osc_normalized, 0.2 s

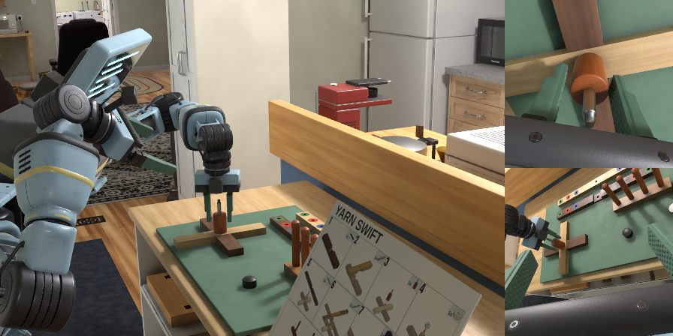R 397 -198 366, 60 63 -50, 48 -78 -41, 110. L 453 229 74, 0 0 -100, 100 -1 0, 42. Base. Camera 664 -1414 682, -7 96 -28, 100 6 -3

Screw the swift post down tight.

[0.000, 0.000, 0.000, 0.000, 0.000, 0.000, -1.00, 0.000, 0.000, 0.000, 0.000, 0.000, 0.251, 0.94, 0.000, 0.000, 0.000]
